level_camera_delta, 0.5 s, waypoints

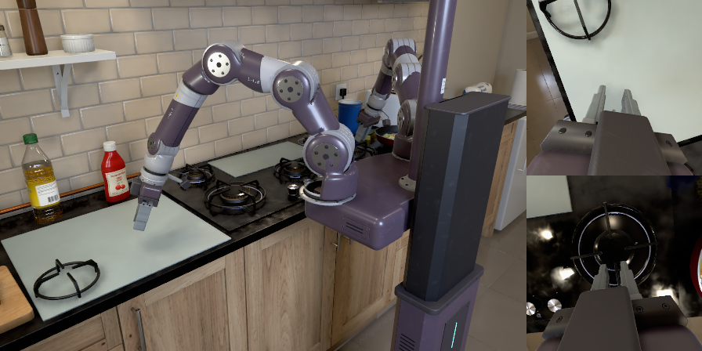R 403 518 1679, -25 93 28, 75 0 66, 24. L -338 523 968, -36 93 -9, -26 -1 97, 32. Base. Camera 1523, -1 38 93, 100 2 0

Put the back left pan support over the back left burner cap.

R499500500 L389502373499457501500 B500500500
